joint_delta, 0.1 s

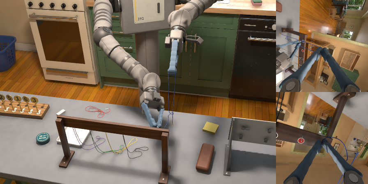R joints 89 12 -118 54 22 -53 -83, 906 -148 1025, 98 -12 -18, 1 87 -49, 1. L joints 111 5 -110 55 85 -38 -32, 845 -63 1239, 84 -34 -43, 40 -16 90, 0. Camera 1907 -356 1965, -79 12 -60, 18 98 -5

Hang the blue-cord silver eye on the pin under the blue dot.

R494492498478494515498499 L522479444534375479709500
